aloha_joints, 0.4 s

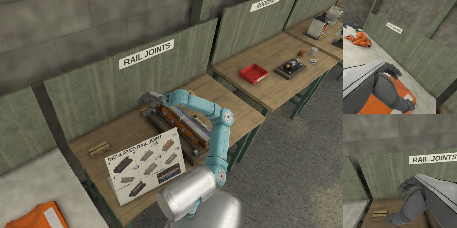R joints 146 71 -93 107 84 -76 93, 548 -332 420, 46 54 -71, 77 -64 0, 70, tips 15 4 124, 24 89 126, 6 89 125. L joints -1 57 15 126 40 -31 103, 548 332 181, 62 -74 -26, -77 -64 0, 72, tips 15 -3 125, 24 -90 125, 6 -90 125. Torso joints 210. Base. Camera 59 381 1329, 28 -61 -74, -86 -50 8
[-0.019, 0.999, 0.254, 2.202, 0.699, -0.543, 1.801, 0.75, 0.015, -0.003, 0.125, 0.024, -0.090, 0.125, 0.006, -0.090, 0.125, 2.555, 1.248, -1.627, 1.872, 1.470, -1.324, 1.631, 0.73, 0.015, 0.004, 0.124, 0.024, 0.089, 0.126, 0.006, 0.089, 0.125, 0.210, 0.000, 0.000, 0.000]

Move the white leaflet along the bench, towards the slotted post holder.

done
